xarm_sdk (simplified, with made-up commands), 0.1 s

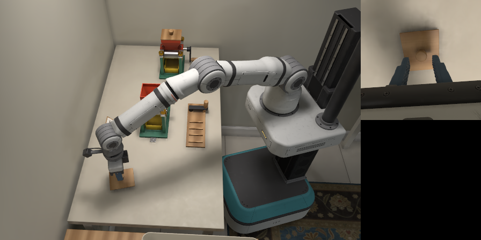R 768 128 64, -1 0 -100, -8 -100 0, 40. Base. Camera 711 800 1142, -16 -61 -77, -96 26 -1
arm.set_servo_cartesian([768.3, 128.2, 63.8, 179.8, 0.3, -4.5])
arm.set_gripper_position(313)
base.move(0.0, 0.0, 0.0)

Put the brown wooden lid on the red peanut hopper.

arm.set_servo_cartesian([768.3, 127.9, 60.8, 179.9, 0.5, -4.2])
base.move(0.2, 0.0, 0.0)
